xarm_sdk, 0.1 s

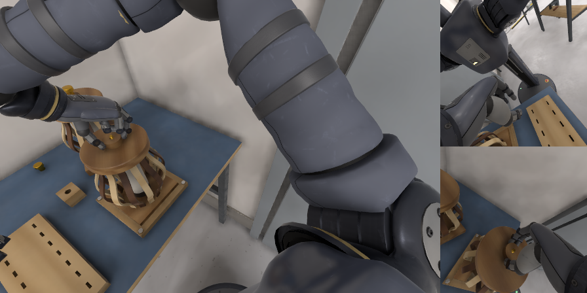R 515 -47 258, 1 0 -100, 24 -97 1, 32, tips 15 21 124, 24 68 126, 6 69 125, -10 43 56, -22 42 51. L 365 186 242, 0 0 -100, 94 33 0, 12, tips 15 -28 124, 16 -66 125, 6 -44 74, -10 -41 66, -21 -39 60. Base. Camera 113 -49 569, 53 -42 -73, -62 -79 0
right.set_servo_cartesian([514.6, -47.2, 258.1, 179.7, -0.3, 13.7])
right.set_gripper_position(288)
right.move_thumb(14.8, 21.2, 124.4)
right.move_index(23.8, 68.2, 125.6)
right.move_middle(6.1, 69.0, 125.3)
right.move_ring(-10.1, 42.7, 55.7)
right.move_little(-21.8, 41.9, 50.6)
left.set_servo_cartesian([364.9, 186.5, 242.2, -179.7, -0.1, 109.5])
left.set_gripper_position(104)
left.move_thumb(15.2, -27.9, 124.2)
left.move_index(15.6, -65.8, 125.2)
left.move_middle(6.2, -43.6, 74.2)
left.move_ring(-9.9, -40.5, 65.5)
left.move_little(-21.5, -38.9, 59.7)
base.move(0.0, 0.0, 0.0)

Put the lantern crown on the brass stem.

right.set_servo_cartesian([514.6, -47.1, 253.4, 179.7, -0.3, 13.7])
right.set_gripper_position(157)
right.move_thumb(17.0, 39.6, 120.4)
right.move_index(22.6, 59.2, 123.5)
right.move_middle(5.9, 60.0, 122.3)
right.move_ring(-10.6, 42.1, 56.2)
right.move_little(-21.4, 41.9, 50.6)
left.set_servo_cartesian([364.6, 186.5, 242.2, -179.8, -0.1, 109.5])
left.set_gripper_position(100)
left.move_thumb(15.2, -28.0, 124.2)
left.move_index(16.0, -66.0, 125.2)
left.move_middle(6.1, -43.1, 73.8)
left.move_ring(-9.9, -40.6, 65.3)
left.move_little(-21.3, -38.9, 59.7)
base.move(-0.1, -0.1, 0.0)
